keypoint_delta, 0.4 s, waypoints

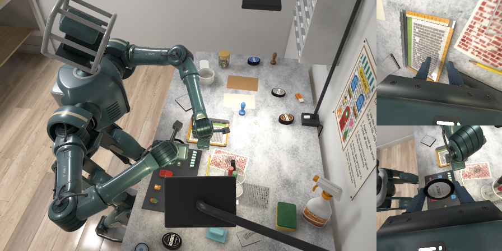R -59 876 712, 12 71 70, 98 1 -18, 69. L 58 1055 892, 8 88 46, -16 47 -87, 40. Base. Camera 1086, -1 73 68, 100 2 0

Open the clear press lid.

R500500500506500498493500501 L501504507501501500501501500 B500500500
